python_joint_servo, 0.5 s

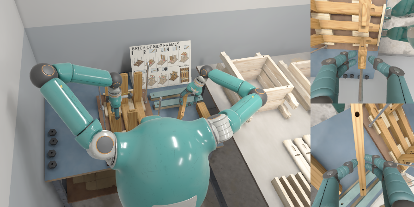R joints 51 76 -48 103 107 -75 -26, 401 -265 178, -11 43 -90, 53 79 31, 13, tips 0 -18 145, 12 12 147, -12 12 147. L joints 130 64 -113 132 110 -61 80, 313 144 293, 0 1 -100, -100 0 0, 27, tips 0 23 145, 12 -21 146, -12 -21 147. Torso joints 484. Base. Camera -523 226 1360, 62 -21 -76, -25 -97 7
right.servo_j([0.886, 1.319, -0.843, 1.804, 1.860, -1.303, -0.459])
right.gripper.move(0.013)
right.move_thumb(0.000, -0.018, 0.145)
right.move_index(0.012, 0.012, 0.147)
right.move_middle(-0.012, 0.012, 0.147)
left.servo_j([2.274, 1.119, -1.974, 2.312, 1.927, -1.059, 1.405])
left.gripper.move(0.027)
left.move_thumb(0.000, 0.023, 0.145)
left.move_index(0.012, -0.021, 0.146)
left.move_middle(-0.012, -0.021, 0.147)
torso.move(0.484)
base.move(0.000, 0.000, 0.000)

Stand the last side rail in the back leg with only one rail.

right.servo_j([0.940, 1.104, -0.796, 1.578, 2.141, -1.195, -0.140])
right.gripper.move(0.000)
right.move_thumb(0.000, 0.004, 0.135)
right.move_index(0.012, -0.006, 0.139)
right.move_middle(-0.012, -0.006, 0.139)
left.servo_j([2.293, 1.118, -1.813, 2.199, 2.058, -1.237, 0.771])
left.gripper.move(0.029)
left.move_thumb(0.000, 0.024, 0.145)
left.move_index(0.012, -0.023, 0.146)
left.move_middle(-0.012, -0.023, 0.147)
torso.move(0.483)
